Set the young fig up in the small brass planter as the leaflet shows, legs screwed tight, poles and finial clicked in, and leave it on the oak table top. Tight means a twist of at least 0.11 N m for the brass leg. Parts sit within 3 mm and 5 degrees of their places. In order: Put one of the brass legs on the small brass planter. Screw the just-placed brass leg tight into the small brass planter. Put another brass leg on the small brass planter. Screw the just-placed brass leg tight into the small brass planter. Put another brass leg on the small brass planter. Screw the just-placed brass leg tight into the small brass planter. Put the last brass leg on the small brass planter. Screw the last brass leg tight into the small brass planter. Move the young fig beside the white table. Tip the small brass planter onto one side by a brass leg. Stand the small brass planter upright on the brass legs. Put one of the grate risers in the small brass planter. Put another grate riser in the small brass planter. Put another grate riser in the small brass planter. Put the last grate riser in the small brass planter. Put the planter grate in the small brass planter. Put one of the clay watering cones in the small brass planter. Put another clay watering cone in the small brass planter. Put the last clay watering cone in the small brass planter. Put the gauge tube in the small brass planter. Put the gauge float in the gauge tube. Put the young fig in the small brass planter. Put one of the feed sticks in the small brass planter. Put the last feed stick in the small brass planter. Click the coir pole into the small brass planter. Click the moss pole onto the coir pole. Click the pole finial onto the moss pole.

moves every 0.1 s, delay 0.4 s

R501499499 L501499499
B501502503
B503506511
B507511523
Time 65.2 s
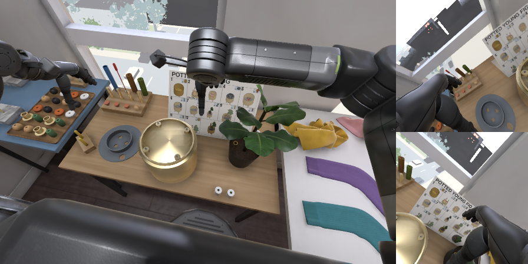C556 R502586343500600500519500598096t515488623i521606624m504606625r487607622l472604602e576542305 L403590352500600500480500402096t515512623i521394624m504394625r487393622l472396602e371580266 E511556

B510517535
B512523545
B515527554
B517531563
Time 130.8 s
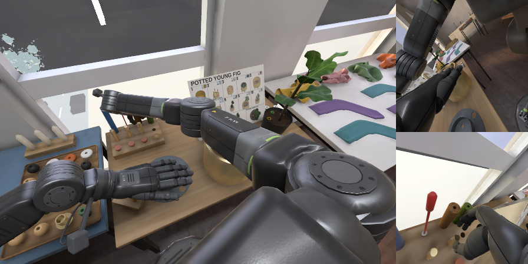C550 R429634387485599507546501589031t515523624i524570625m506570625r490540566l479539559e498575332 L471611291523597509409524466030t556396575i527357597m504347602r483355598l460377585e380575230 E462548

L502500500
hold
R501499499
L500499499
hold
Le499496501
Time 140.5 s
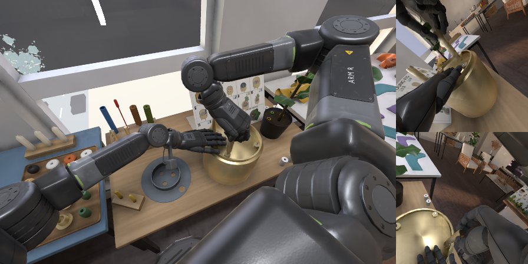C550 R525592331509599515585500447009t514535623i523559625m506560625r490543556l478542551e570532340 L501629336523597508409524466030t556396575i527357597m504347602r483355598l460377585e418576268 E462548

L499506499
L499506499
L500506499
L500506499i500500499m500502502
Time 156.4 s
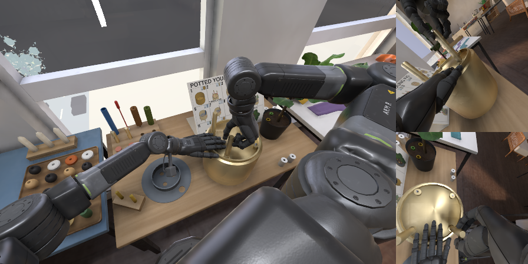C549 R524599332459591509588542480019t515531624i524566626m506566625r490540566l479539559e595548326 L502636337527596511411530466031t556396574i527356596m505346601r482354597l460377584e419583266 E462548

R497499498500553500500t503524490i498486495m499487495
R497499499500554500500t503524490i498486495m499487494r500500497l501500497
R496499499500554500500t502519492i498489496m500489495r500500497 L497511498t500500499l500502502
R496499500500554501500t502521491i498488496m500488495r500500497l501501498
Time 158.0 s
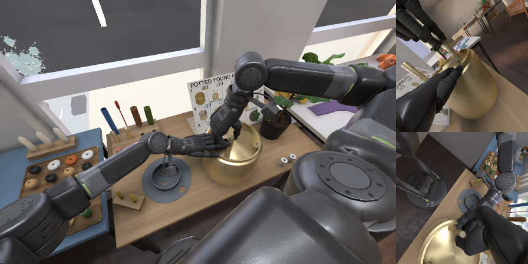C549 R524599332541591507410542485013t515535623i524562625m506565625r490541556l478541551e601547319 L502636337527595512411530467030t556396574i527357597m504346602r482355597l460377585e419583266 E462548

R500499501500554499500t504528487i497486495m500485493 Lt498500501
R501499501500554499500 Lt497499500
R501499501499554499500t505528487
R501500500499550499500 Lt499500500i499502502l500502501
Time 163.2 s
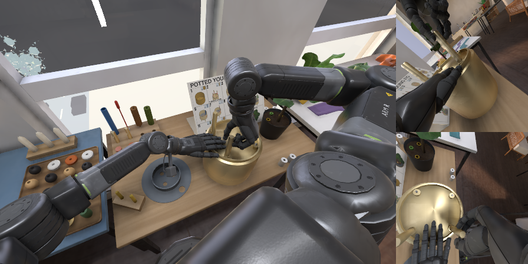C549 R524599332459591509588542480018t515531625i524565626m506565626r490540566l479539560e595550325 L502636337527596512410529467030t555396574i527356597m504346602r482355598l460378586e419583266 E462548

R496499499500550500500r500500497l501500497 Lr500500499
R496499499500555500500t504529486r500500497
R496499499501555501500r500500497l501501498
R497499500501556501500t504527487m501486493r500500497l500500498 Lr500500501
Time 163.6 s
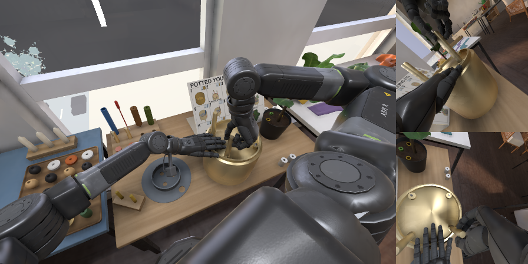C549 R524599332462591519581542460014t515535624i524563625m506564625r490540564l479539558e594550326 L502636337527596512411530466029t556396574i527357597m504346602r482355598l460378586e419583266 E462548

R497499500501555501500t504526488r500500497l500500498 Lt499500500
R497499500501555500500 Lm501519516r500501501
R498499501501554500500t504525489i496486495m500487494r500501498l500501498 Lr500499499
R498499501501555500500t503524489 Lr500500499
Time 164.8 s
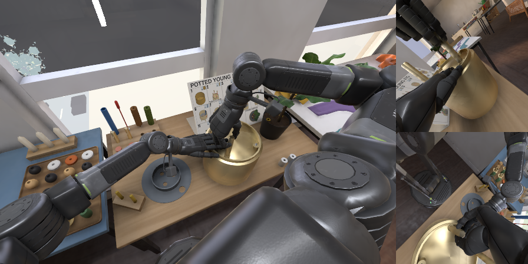C549 R524599332539591513414542471012t515535623i525563625m505562625r490541557l478541551e600547320 L502636337527595512411530467030t556396575i527357597m504347602r482355597l460376584e419583266 E462548

R500499500500555499500e503501496 L497509498t499500500e508495505
R500499499500555499500 Lt501500500i500501501e508494505
R500499499499555499500 L497510498t499500500i500500501m501519517
R499500499499555499500 Lt498499500
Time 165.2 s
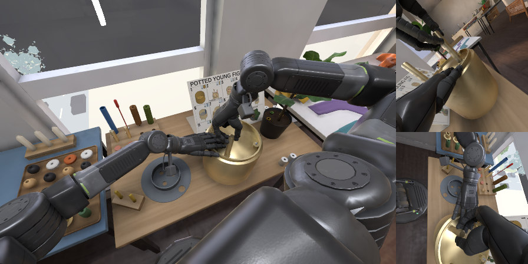C550 R525598332537591481419542541012t515535623i525563625m505561625r490543556l478542551e603544316 L502635337527595512411530467029t556396574i527357597m504347602r482355597l461378586e418583266 E462548

R499500499499551499500 Li499501502
R499499499499541500500 Lt498499500m501519517
R498499499499529500500 Lt499499500l500501501
R497500499499515500500 Lt500500499i500502502
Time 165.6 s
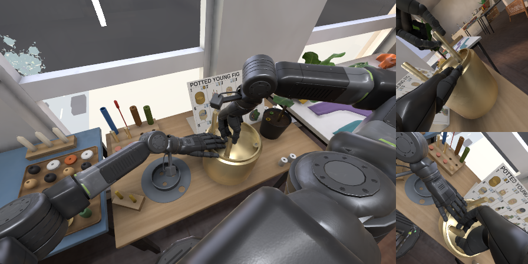C549 R524599332516591462463541583012t515535623i525563625m505562625r490543556l478542551e603545315 L502635337527596511410529466030t557397574i527357596m505347602r482355597l460377585e419583266 E462548

hold
Lt498499500l500501501
hold
R498499501500500500500
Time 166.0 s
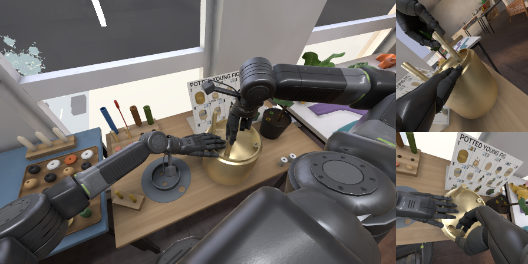C549 R524599332491591460520541589011t515535623i525563625m505561625r490543556l478542551e602546318 L502635337527596512411529466030t556396574i526356597m504346602r482355597l460377585e419583266 E462548

Ll500501501
Lt500500501
hold
Lt498500500
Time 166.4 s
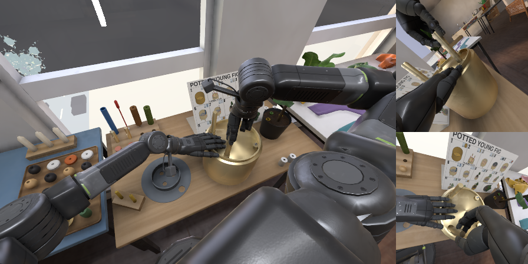C549 R524599332490591460522541589011t515535623i525563625m505561625r490543556l478542551e601546318 L502635337527596511411529466029t556396574i527357597m504346602r482355597l460377585e419583266 E462548

R499500501500500500500t504524490i496485494 Lt497499500
Lt499500500l500501501
Lt499500500
hold
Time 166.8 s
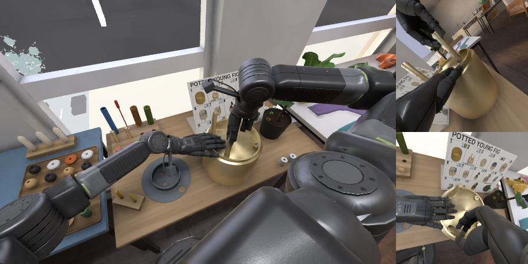C549 R525599332490592461522540589011t515535623i525563625m505561625r490543556l478542551e602546318 L502635337527596511411529466030t556396574i527357597m504346602r482355597l460378585e419583266 E462548

R499500501500500500500 Lt498499500l500501502
Lt501500500
Lt500500501l500501501
Lt499499500l500500501
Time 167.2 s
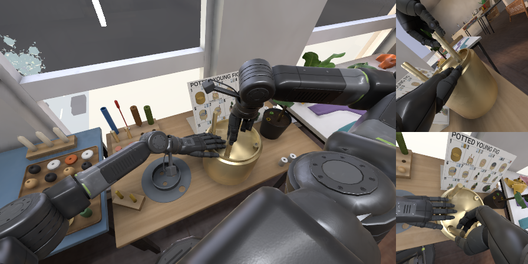C549 R525599332490592462523540589011t516535623i523563625m505560625r490543556l478542551e602546318 L502635337527596511411529466030t556396574i527357597m504346602r482355597l460378585e419583266 E462548

Rt501517494i498489497m500493497 Lt498499500
R497499500498502500500t500505498i499497499m500498499 Lt499500500l500501501
R497499500497501501500t500499500i500501500m500501500 Ll500501501
R497499500497491501500i500501500m500501500 Lt499500500
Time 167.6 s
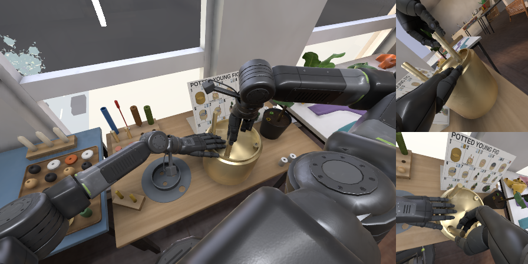C549 R525599332490592462523539589011t516535623i523563625m505560625r490543556l478542551e602546318 L502635337527596511411529466030t556396575i527357597m504347602r482355597l460377585e419583267 E462548

R496499500498477500500t501498500i500501500m501502500 Lt498499500l500501501
R495500500499462500500t500498500i500502500m500503500
R495500500500451500500t500494500i500504500m501505500r500499502l500499501 Li501501501
R495500499500446501500i500505500m501506501r500498504l500499503
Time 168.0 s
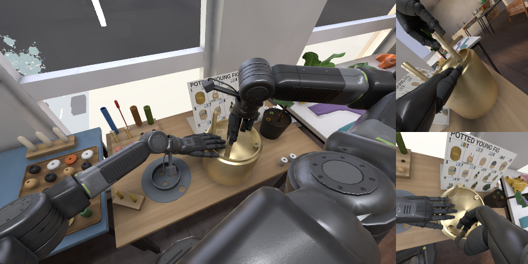C549 R524599332491591459519542589015t515533624i524565625m504561625r490543556l478542551e602546318 L502635337527596512411530466030t556397574i527357597m504347602r482355597l460377585e419583266 E462548

R496500498500444500500t500496501i500503500m502506501r500499503l501498506 Lt499500500
R498499499500445500500i500499500m501502500r500499506l501499503
R498499499500445500500i500497500l500500502 Lt498499500i500501502
R498499498500445500500t500499500m500499500r500500504l500500502 Lt498499500
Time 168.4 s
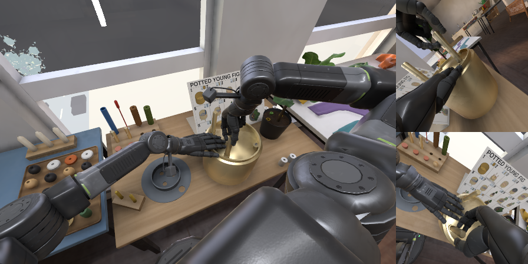C549 R524599332517591461463542583025t515528624i524569625m505567625r490542558l478541552e603545317 L502635337527596511411530466030t556396574i527357597m504346602r482355597l460377585e419583266 E462548

R498500498500445500500m500499500r500500502 Lm501520518
R499500498500445500500r500500502l500500502 Lt499500500i500503503
R500500498500445500500 Lt500500499i500504504
R500499498500445500500l500500501 Lt499500500i500503502
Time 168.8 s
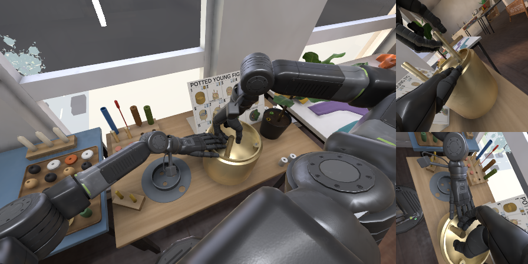C549 R524599332540590485415543532027t515526625i524568625m506569625r490541564l478540556e602546318 L502635337527596511411529466030t556396574i527356597m504346602r482355597l460377585e419583266 E462548

R500499498499445500500 Li500501500
R501500499499445500500 Lt498499500m501519517l500501501
R501500499500445500500l501499501 Li499502502
R501499499500445500500 Lt497499500
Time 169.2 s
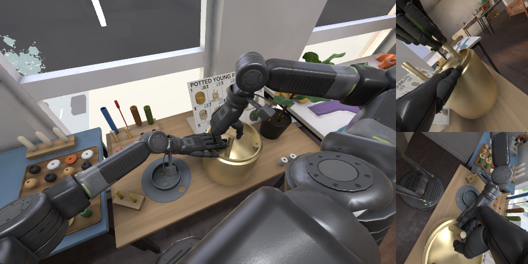C549 R525599332538591518418542462027t515526624i524568625m506568625r490541566l478540558e599547321 L502635337527596511411530466030t556396574i527357597m504347602r482355597l460377585e419583266 E462548

R501499499500445500500 Lt498499500m501519517
R501500500500446499500 Li500502503
R501500501500446499500e495501506
R501500502500445500500 Lt499500501
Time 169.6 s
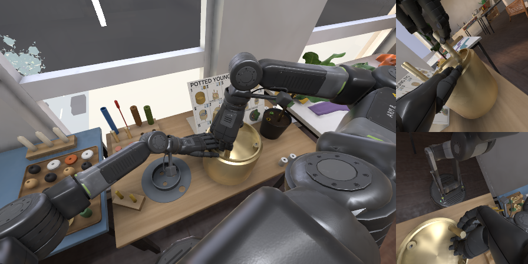C549 R524599332514591540469542415027t515526624i524568625m506568625r490541566l479539559e596549324 L502635337527596511411530467029t555396574i527357597m504346602r482355597l460377585e419583266 E462548

R501499502500445500500 Lt500500501i500501501m501519516
R501500501500446500500 Lt498500500
R500499502500448500500 Lt499500500m501519516
R500499501500457499500
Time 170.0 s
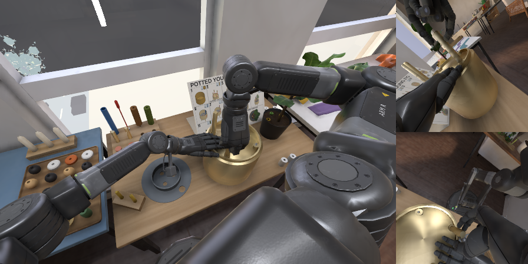C549 R524599332486591540530542415027t515526624i524568625m506568625r490541566l479539559e594551326 L502636337527596511411530467029t555396574i527357597m504346602r482355597l460377585e419584266 E462548

R499499501500470499500 Lt498499500
R499500501500484500500
hold
Ll500500501
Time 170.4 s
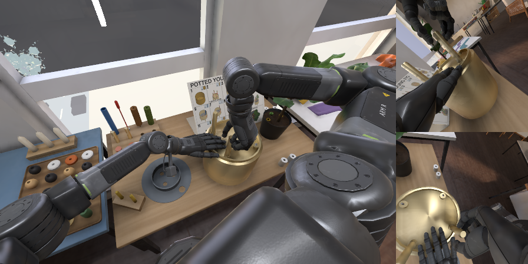C549 R524599332462590519581543459027t515526624i524568625m506568625r490541566l479539559e594550326 L502636337527596511411530466030t556396574i527357597m504347602r482355597l460378585e419584266 E462548

Lt499500501
hold
R499499500500498499500t500505500i500495500m500495500 Ll500501502
R499499500500496499500 Lt499500500m501519517
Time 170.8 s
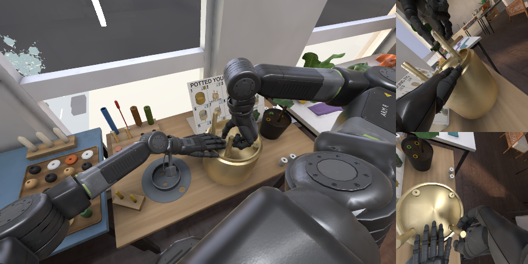C549 R524599332459590511587543477027t515526624i524568625m506568625r490541566l479539559e595550326 L502636337527596511411530467029t555396574i527357597m504347602r482355597l460377585e419584266 E462548

R499499500500496500500t500505500i500495500m500495500 Lt501500500
Rt500504500i499500500m500500499 Lt499500500l500502502
R498500501500506500500t500504500
R497500500500517500500t500504500 Lt498499500m502518516
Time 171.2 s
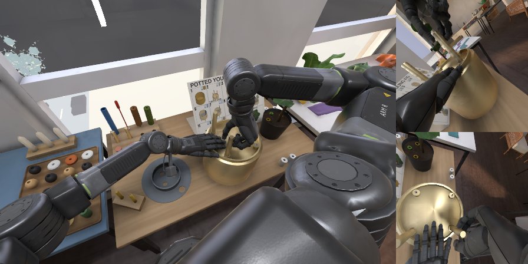C549 R524599332459591510588542479021t515529624i524565626m506566626r490541566l479539559e595550326 L502636337527596512410530467029t556396575i527357597m504347602r482355597l460376584e419583266 E462548

R498500499500532500500t500505500 Ll499502502
R497499499500545500500t500506498i500494499m500497499 L497511498t498499499m502517515
R497499498500553500500t502518493i499488497m500490497r500500498l500500498 Lt499499499i500500501l499501500
R497500498500555500500t504529487i498482494m499484494r500500497 Lt499499499i500499500
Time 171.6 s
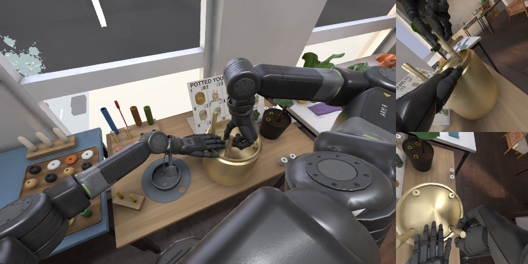C549 R524599332460591513586542471017t515533625i523566626m506566625r490541566l479539559e594550326 L502635337527596512410530467029t556397575i527357597m504348603r482355597l461377585e419583266 E462548

R497499499500548500500t504526488i497484494m499485494l501500497 L496510498t498499500m502516514
R497499500500538501500t503521491i498489496m499489495r500500497 Li500499498l499501500
R498499500501524501500r500500497l501501498 Lt499500500i500498498l499501499
Rm500489496r500500497l500500498 Lt500501500m501515514l499500499
